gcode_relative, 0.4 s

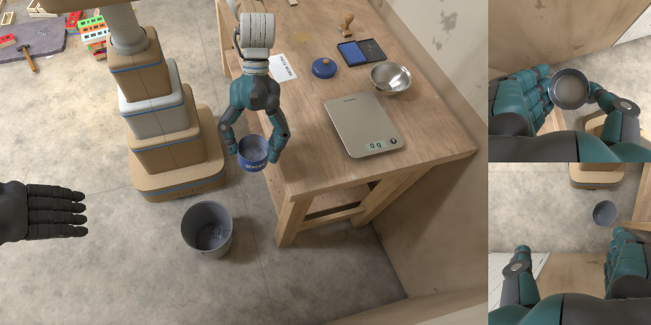R 644 -241 937, -18 0 -98, 0 100 0, 156, tips 0 -96 181, 43 93 184, 14 93 184, -14 93 184, -43 93 184. L 586 293 956, 55 -18 -81, -29 -96 1, 72, tips 0 49 180, 43 -48 184, 14 -48 184, -14 -48 184, -43 -48 184. Camera 966 184 1592, -47 10 -88, 25 97 -2

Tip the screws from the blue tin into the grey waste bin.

T1 G91 G1 X-0.2 Y0.3 Z0.2
T2 G91 G1 X23.7 Y92.1 Z13.7 A0.1 B-0.1 C15.3 S57.1
